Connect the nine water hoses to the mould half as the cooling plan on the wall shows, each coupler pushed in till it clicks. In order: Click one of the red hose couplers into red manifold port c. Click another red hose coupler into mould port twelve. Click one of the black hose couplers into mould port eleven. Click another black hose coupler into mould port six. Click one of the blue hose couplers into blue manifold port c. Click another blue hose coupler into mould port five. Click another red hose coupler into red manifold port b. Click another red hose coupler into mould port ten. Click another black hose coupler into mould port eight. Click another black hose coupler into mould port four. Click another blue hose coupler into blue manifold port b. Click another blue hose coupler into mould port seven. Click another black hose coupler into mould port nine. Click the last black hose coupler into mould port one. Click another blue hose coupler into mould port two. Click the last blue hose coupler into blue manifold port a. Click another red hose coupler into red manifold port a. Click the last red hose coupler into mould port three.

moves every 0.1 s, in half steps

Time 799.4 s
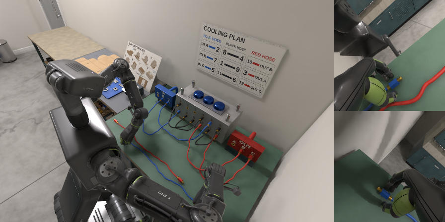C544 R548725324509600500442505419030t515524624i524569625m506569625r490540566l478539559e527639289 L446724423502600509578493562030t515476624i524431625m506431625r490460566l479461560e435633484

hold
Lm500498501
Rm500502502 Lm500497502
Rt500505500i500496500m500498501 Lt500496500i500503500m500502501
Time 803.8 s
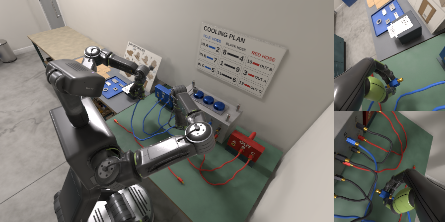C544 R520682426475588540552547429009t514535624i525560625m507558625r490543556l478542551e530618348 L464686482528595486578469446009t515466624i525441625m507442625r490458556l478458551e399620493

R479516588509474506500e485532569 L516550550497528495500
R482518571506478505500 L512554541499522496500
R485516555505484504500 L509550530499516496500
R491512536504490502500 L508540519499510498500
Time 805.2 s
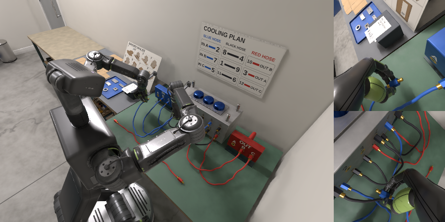C544 R515687443464585539561553441009t514535624i525560625m507559625r490543556l478542551e526625364 L467700492528594479567466434009t515466624i525441625m507442625r490458556l478458551e399628495

hold
hold
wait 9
R509502506498502501500 L509502506498498501500
R520508515498506504500 L520506518497494502500
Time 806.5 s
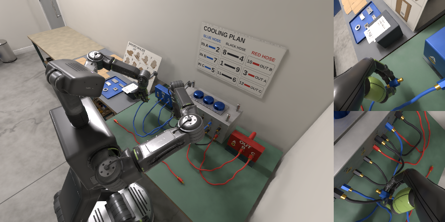C544 R517688444464585539560553440009t514535624i525560625m507559625r490543556l478542551e525626365 L469701493527594479568466435009t515466624i525441625m507442625r490458556l478458551e400628495

R527514525496508505500 L528512527495492503500e537500496
R532514529496508505500 L531512530496492505500
R533514530495508503500 L533512533496494505500
R533512530497508502500 L533510533497494502500
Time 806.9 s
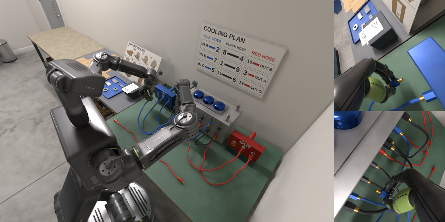C544 R524692451463585538554553435009t514535624i525560625m507559625r490543556l478542551e522630372 L476704500525594477572466440009t515466624i525441625m507442625r490458556l478458551e408629494

R530506528498504501500 L531506530498496501500
R528502527 L527502528
R525500522e470524538 L523500523
R519500516e473524534 L520498518
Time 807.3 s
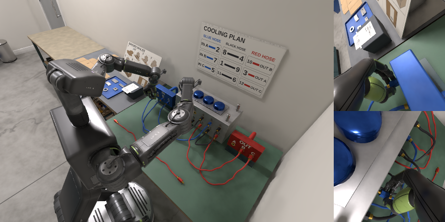C544 R529693457463585538553553434009t514535624i525560625m507559625r490543556l478542551e516634380 L481705506525594476573466441009t515466624i525441625m507442625r490458556l478458551e415631492

R512500511 L515498511
R509498506 L510496508
hold
R500496497 L502496499
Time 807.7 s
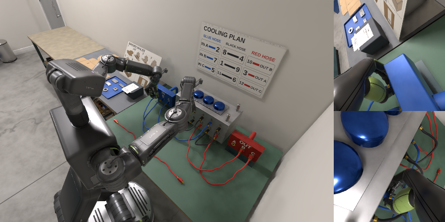C544 R532693459463585538553553434009t514535624i524560625m507559625r490543556l478542551e513636384 L484705508525594477573466441009t514466624i525441625m507442625r490458556l478458551e417631492

hold
hold
R504496502500504503500 L506498501500498500500
R507496507500506503500 L511498505500494500500
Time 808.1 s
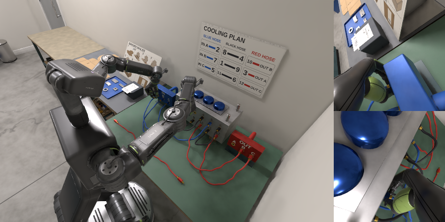C544 R532693460463585538552553433009t514535624i524560625m507559625r490543556l478542551e511636385 L484705508525594477574466442009t514465624i525441625m507442625r490458556l478458551e418631491

R509496509500506503500 L512496506498494501500
R507496507500506503500 L512496506498494501500
L513496508
Re462508526 L514496510499496498500
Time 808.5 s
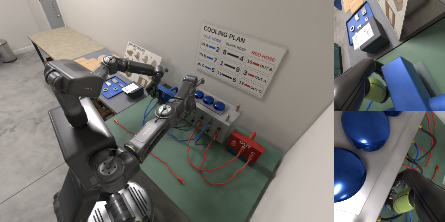C544 R533693461463584538548553431009t513535624i524560625m507559625r490543556l478542551e503638392 L485705509525594476576466445009t513465624i525441625m507441626r490458556l478458551e421632490

Re471506521
Re471504521
Re469504519 L511496505
Re471504518 Li496516494m498516492r500499500
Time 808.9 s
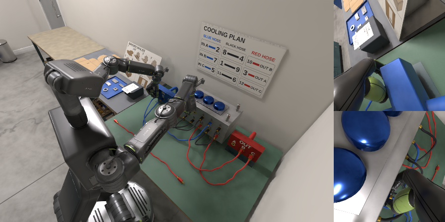C544 R533693461463584538549553431009t513535624i524560625m507559625r490543556l478542551e503638392 L485705510525594476577466446009t512465624i525441625m507441626r490458556l478458551e422633490

Re471504518
Re471504518
Re471504518
Re471504518 L506496501502504499500
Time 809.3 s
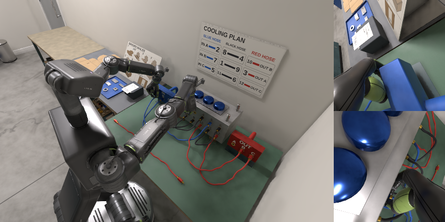C544 R533693461463584538548553430009t513535624i524560625m507559625r490543556l478542551e503638392 L486705510525594476577466446009t511465624i524441626m504441626r490457556l478458551e422633490

Re471504518 L504494502502516499500
Re471504518 L503494505500522500500
Re471504518 L505494507500512500500
Re472504520 L510494508500500500500
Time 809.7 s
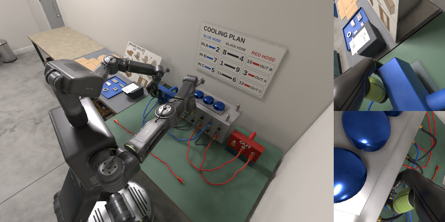C544 R533693461463584538548553430009t513535624i524560625m507559625r490543556l478542551e503638392 L486705510522594473571466439009t512465624i524440626m504441626r490457556l478458551e421632490

Re472504520 L513496508500496500500
Re471504521 L514496510
Re471504518 L515496511
Re471504518 L516496513
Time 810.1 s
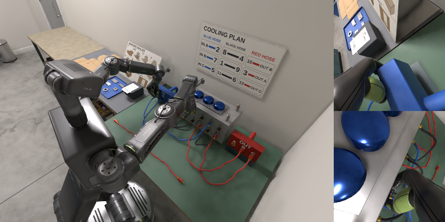C544 R533693461463584539549553431009t513535624i524560625m507559625r490543556l478542551e502638392 L486705511521594473573466440009t510465624i524440626m504441626r490457556l478458551e423633490

R505498504500500500500e471504518 L519496516
L520496518
R503498505 L520496518
L518496515
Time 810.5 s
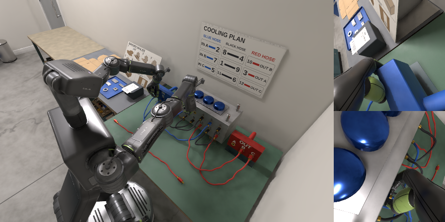C544 R533692461463584539549553430009t514535624i524560626m507559625r490543556l478542551e499639395 L486705511522594473573466440009t509465623i523440626m503441626r490457556l478458551e424633489

L510496510502502499500
L505496504500506497500
L501496502500506497500
L503496500502506499500
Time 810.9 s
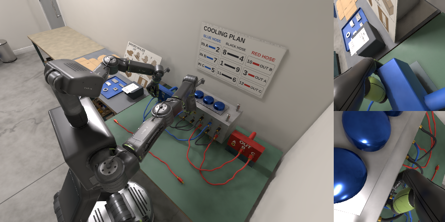C544 R533693461462585538548553430009t512536623i524560625m507559625r490543556l478542551e499639395 L486705511522594473570466438009t511465624i524440626m504442625r490457556l478458551e422633490

L503496500
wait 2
R504496499
R504496499502498499500
hold
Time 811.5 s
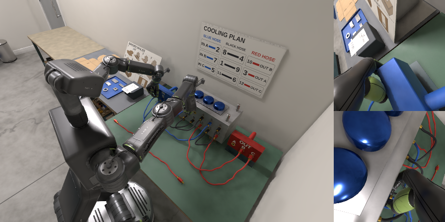C544 R533693461462584538549553430009t512536623i524560625m507559625r490543556l478542551e499639395 L486705511522594473570466437009t512465624i524440626m504442625r490457556l478458551e421632490

hold
hold
R503494498
hold
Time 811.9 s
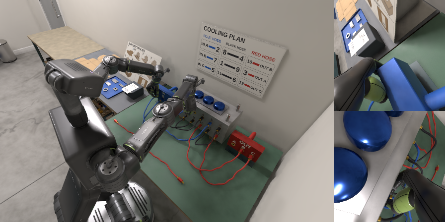C544 R533693461462585537549553430009t513536624i524560625m507559625r490543556l478542551e500639394 L486705511522594473570466437009t512465624i524440626m504442625r490457556l478458551e421632490

Re497500502
Re487504509
Re482504513
Re482504513
Re482504513
Re482504513
R503496498502498499500e480504514
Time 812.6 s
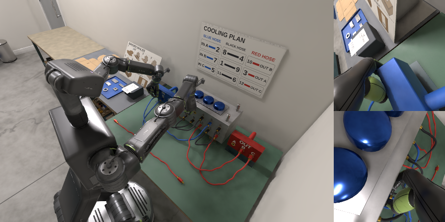C544 R533693461462584538549553431009t513535624i524560625m507559625r490543556l478542551e502638393 L486705511522594473570466437009t512465624i524440626m504442625r490457556l478458551e421632491

hold
hold
hold
R499498496500500500500
hold
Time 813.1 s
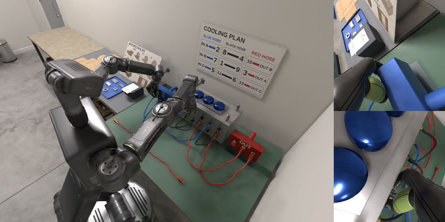C544 R533693461461585537549553431009t513535624i524560625m507559625r490543556l478542551e499639395 L486705511522594473570466437009t512465624i524440626m504442625r490457556l478458551e421632491

R500498497
hold
R499498496
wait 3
Rt505527489
R500496497t504518493i498491496m499492496r500499502l501499502
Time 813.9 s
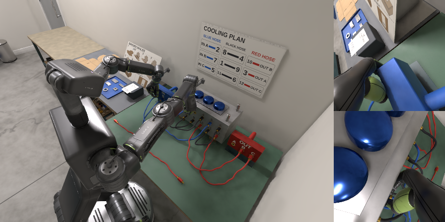C544 R533693461461585537549553431009t513535624i524560625m507559625r490543556l478542551e499639395 L486705511522594473570466437009t512465624i524440626m504442625r490457556l478458551e421632491

R503496498t503502499i499501499m499501499r500499504l500499504
R503496498502500499500t502492501i500507500m500507500r500498509l501497508
Rt502490501i500507500m499508500r500499505
Rt502490501i500506501m500507501
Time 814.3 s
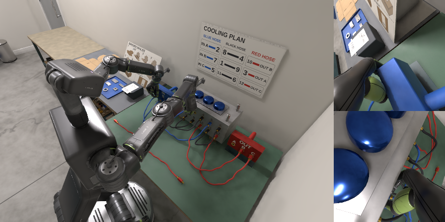C544 R533693461462584537550553431020t515530624i524565625m507565625r490541563l479539558e499639395 L486705511522594473570466437009t512465624i524440626m504442625r490457556l478458551e421632491

Rt501496500i499502500r500500502l500500502
Rm500500501
Rt500501500i500499500m500499500
Rr500499501
Rr500499501
hold
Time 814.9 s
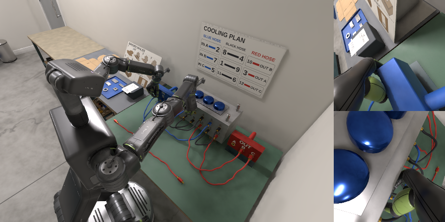C544 R534692461462585537550553431026t515526624i524567626m506568626r490541565l478539560e499639395 L486705511522594473570466437009t512465624i524440626m504442625r490457556l478458551e421632491

R497496495e515496490
R493488490
R490478482502500499500
R484474477503498498500
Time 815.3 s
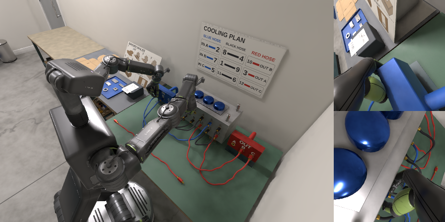C544 R533691461462585537550553431026t515526624i524567626m506568626r490540566l478539560e507635389 L486705511522594473570466437009t512465624i524440626m504442625r490457556l478458551e421632491

R475474471505494497500
R467476467505490494500
R465478461505488494500
R464484459507488493500
